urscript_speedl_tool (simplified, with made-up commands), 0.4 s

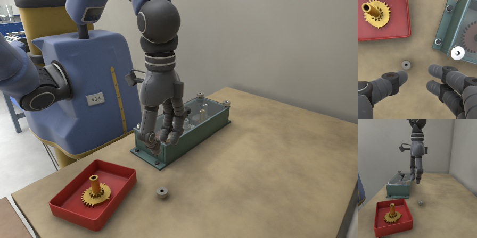R -36 324 481, 0 100 0, 49 0 87, 32, tips 0 -28 176, 15 27 178, -15 27 178. Base. Camera 1283, 0 48 88, 100 0 0

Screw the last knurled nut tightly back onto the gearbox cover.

speedl(in_tool([-0.033, -0.069, 0.100, 0.00, 0.01, -1.66]), a=5)
rq_move(201)
set_thumb([0.000, 0.000, 0.000])
set_index([0.000, 0.000, 0.000])
set_middle([0.000, 0.000, 0.000])
set_base([0.000, 0.000, 0.000])
